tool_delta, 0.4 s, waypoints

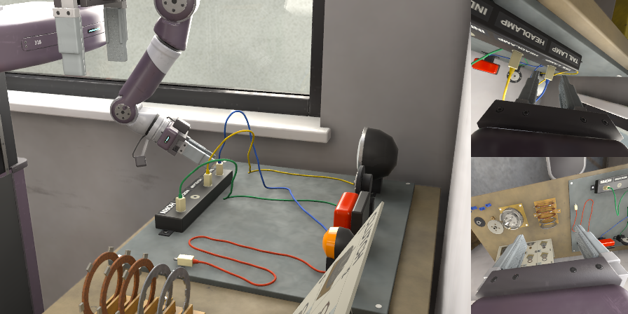R -190 137 779, 0 100 0, 34 0 94, 94. L -69 464 1264, 83 56 -5, -2 12 99, 40. Base. Camera 531, 0 34 94, 100 1 0

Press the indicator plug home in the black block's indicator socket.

R500500500500500500500 L467495480488546474500 B500500500
